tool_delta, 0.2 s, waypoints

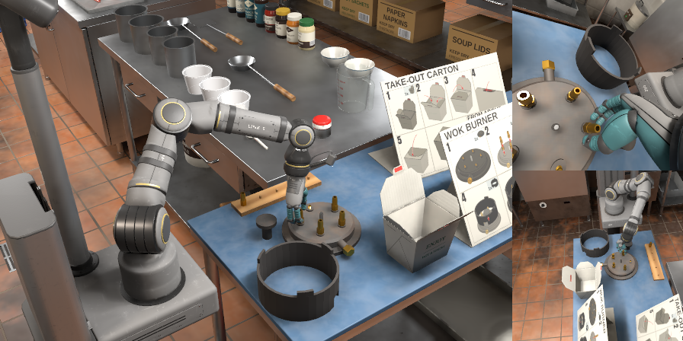R 64 955 1243, 16 94 30, -43 34 -84, 26, tips 12 20 104, 20 59 105, 5 59 106. Base. Camera 1906, -3 55 83, 100 5 0

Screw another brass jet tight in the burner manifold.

R500501502501475432501t500499500i499500500m500500500 B500500500
